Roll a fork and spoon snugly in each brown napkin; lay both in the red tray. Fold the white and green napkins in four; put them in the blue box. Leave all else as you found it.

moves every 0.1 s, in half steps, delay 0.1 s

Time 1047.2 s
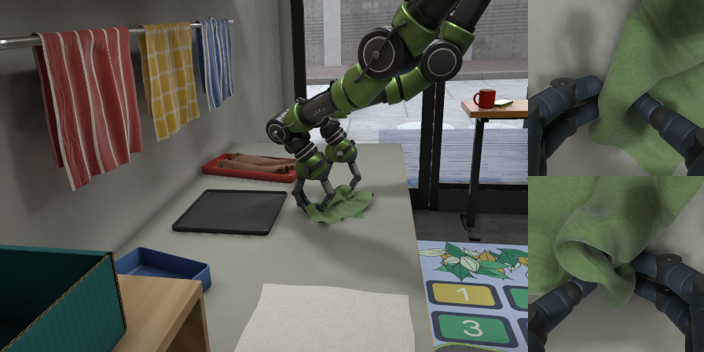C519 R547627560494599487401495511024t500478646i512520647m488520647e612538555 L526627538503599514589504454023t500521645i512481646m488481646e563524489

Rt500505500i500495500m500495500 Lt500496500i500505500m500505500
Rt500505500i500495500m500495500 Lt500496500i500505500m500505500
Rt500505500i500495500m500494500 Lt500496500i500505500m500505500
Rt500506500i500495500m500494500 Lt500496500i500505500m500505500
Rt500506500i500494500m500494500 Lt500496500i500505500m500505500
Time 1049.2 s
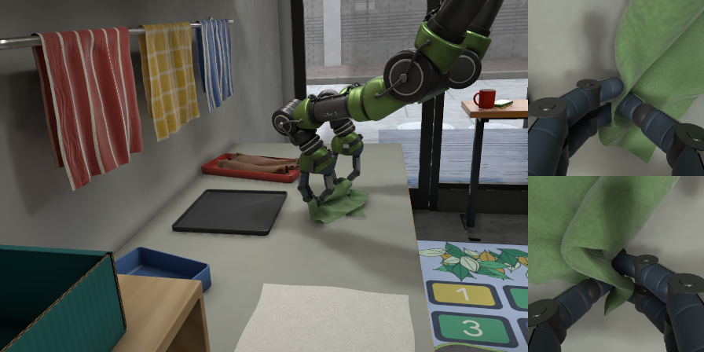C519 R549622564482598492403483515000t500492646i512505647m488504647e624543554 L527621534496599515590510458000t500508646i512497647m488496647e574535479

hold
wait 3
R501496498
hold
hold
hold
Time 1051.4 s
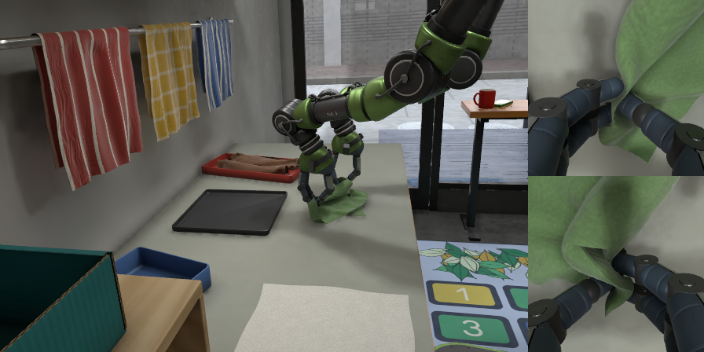C519 R549621564482598493403483515000t500492646i512505647m488504647e625543553 L527621534495599515590511458000t500508646i512497647m488496647e574535478

R508488517503506505500 L512488481500494508500
R508488519505506505500 L512488481500494508500
R507488519506506507500 L511488479500494508500
R507488519506506507500 L511488479500492508500
R507488519506506507500 L509486479500492508500
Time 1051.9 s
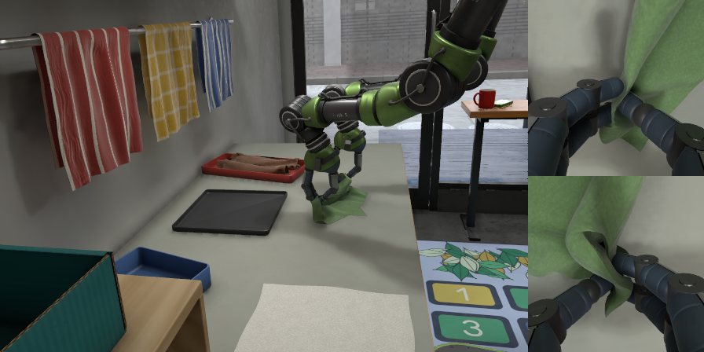C519 R550619568477597496404478519000t500493646i512505647m488504647e628544553 L529619531490598515591515462000t500508646i512497647m488496647e581540473

R508486517506504507500 L511486479499492506500
R506486517506504507500 L512486481499494506500
R506486517504506507500 L512488481498494509500
R507488519503506505500 L512488481498494509500
R507488519505506505500 L510488481500494508500
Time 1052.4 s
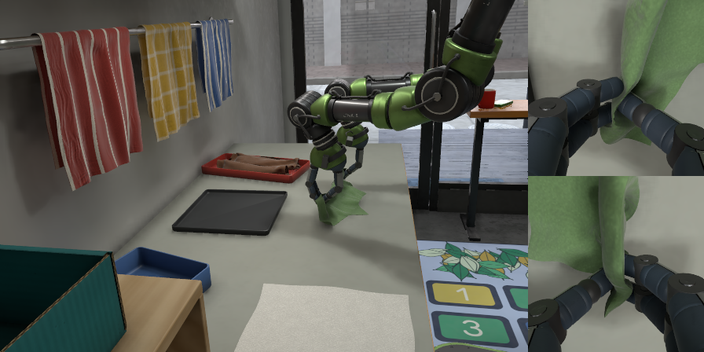C519 R551617572473596501406473521000t500493646i512505647m488504647e633545553 L530616526484598514592520467000t500508646i512497647m488496647e586543467

R506488517505506505500 L510488481499494506500
R505490513 L507490484
R506494507
L503498493499498502500
hold
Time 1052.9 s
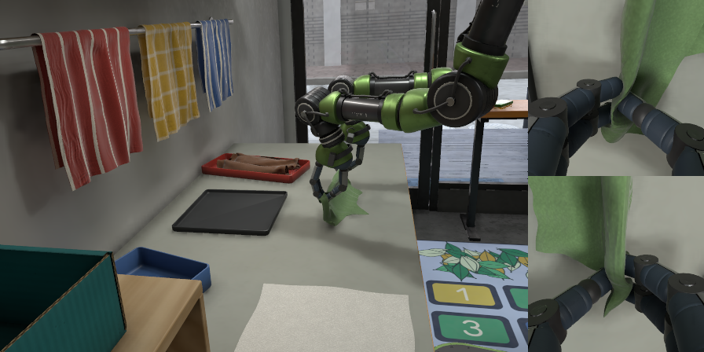C519 R552615575470595504408470524000t500493646i512505647m488504647e635546553 L532614524479597513592524470000t500508646i512497647m488496647e591545464

hold
hold
R500482502503500505500 L503482495499498506500
R497464503507500511500 L507464496499496515500
R495450503508500515500 L511452495498494519500
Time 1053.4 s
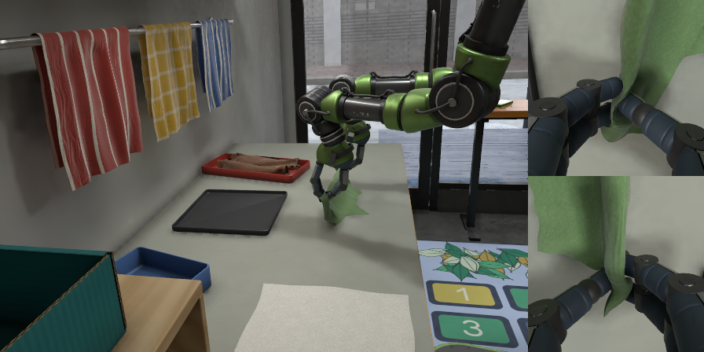C519 R552613575468595505408468524000t500493646i512505647m488504647e635546553 L532613524477596513592526471000t500508646i512497647m488496647e591545463

R494444501508500515500 L514448497499494521500
R496444501508500515500 L514446497499494521500
R494444501510500514500 L512446499501494520500
R494446501508500515500 L510448498501494520500
R494448501506500515500 L506448499502494518500
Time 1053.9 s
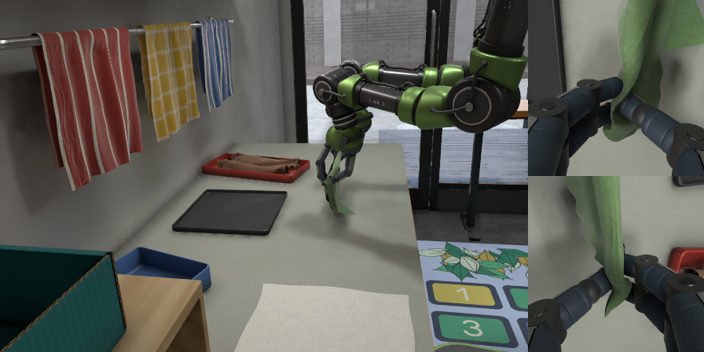C519 R550603575460591509412459522000t500493646i512505647m488504647e640547551 L534603524464593512589538474000t500508646i512497647m488496647e598547459

R494450501504500516500 L503450497502496518500
R494450501504500518500 L501450498504496518500
R496450501504500518500 L500452498504496518500
R496450501504500518500 L500452498504498516500
R494450501504500518500 L500452498504498516500
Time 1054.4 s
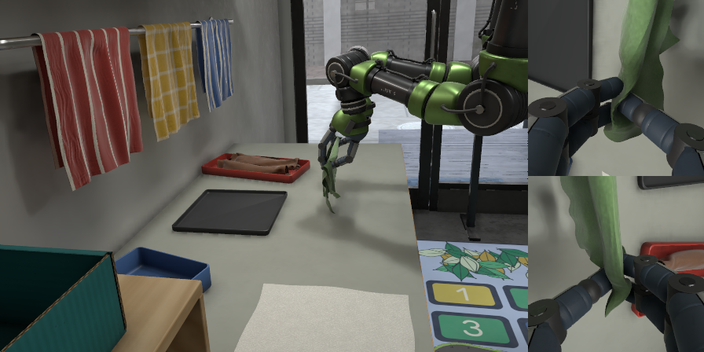C519 R548592575449585512418447520000t500493646i512505647m488504647e644548550 L534592524451586513584550479000t500508646i512497647m488496647e602548456

R494454501504500516500 L500454498504498516500
R498466500 L501466498503498512500
hold
hold
R500496500502500501500
